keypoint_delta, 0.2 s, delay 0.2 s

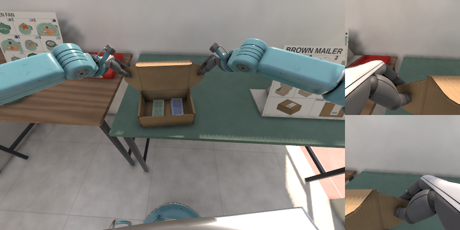R 119 339 489, -58 79 19, 31 0 95, 0, tips 15 39 124, 22 50 125, 4 55 126. L -184 337 470, 56 79 27, 43 0 -90, 3, tips 15 -36 124, 21 -51 125, 4 -57 125. Base. Camera 513, 0 80 60, 100 0 0

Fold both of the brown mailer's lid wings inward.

R491501471508499534522499537t502517493i499490496m501492497 L512501473483499538479499524t502482493i499508495m501507497 B500500500
